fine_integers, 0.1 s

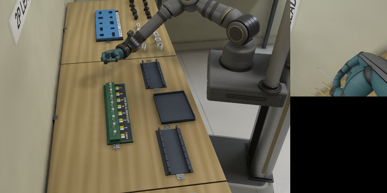R 566 190 939, -28 95 13, 96 29 -4, 0, tips 15 33 90, 16 42 92, 6 38 53. Base. Camera 259 1247 1647, 12 -77 -63, -99 -16 0
56643,19000,93871,-9344,-11957,-10064,0,1454,3336,9037,1606,4222,9161,554,3762,5255,0,0,0

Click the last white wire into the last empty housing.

56985,19381,93813,-9351,-11928,-10073,0,1478,3863,8761,1682,3726,8831,554,3764,5245,-2,-14,1
